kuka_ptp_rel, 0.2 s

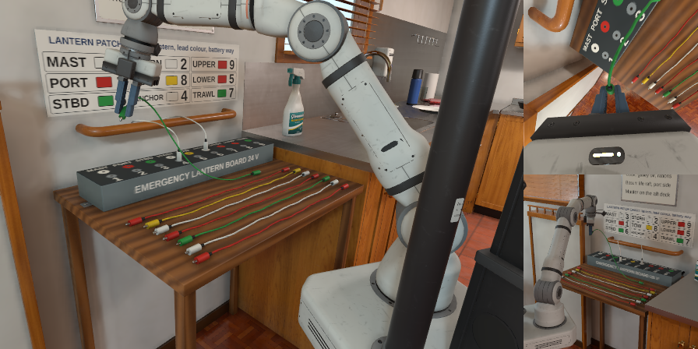R joints -50 32 58 6 76 73, 473 527 249, 7 24 -97, -39 -89 -25, 13. Torso joints 382. Base. Camera -376 521 392, 87 -35 -33, -35 -93 6

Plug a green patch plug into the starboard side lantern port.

PTP_REL {A1 1.07, A2 1.25, A3 -2.10, A4 -5.40, A5 -0.64, A6 -5.51}
GRIP(6.3)
